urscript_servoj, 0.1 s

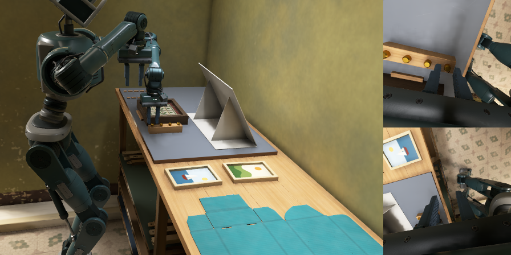R joints 140 75 -100 121 -56 115 -45, 290 -319 1187, -1 1 -100, -99 -14 0, 35. L joints 98 6 -105 97 -84 75 10, 380 -50 936, 0 0 -100, -98 -18 0, 25. Torso joints 407. Base. Camera 277 -1673 1590, 16 91 -38, 99 -13 8
servoj([2.4443, 1.3051, -1.7398, 2.1160, -0.9834, 2.0089, -0.7874]) # right
rq_move(175) # right
servoj([1.7067, 0.0980, -1.8333, 1.6929, -1.4606, 1.3068, 0.1756]) # left
rq_move(198) # left
set_torso([0.407])
set_base([0.000, 0.000, 0.0000])

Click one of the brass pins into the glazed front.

servoj([1.6880, 0.0940, -1.8493, 1.6885, -1.4813, 1.2902, 0.1791]) # left
set_base([0.000, 0.000, 0.0002])
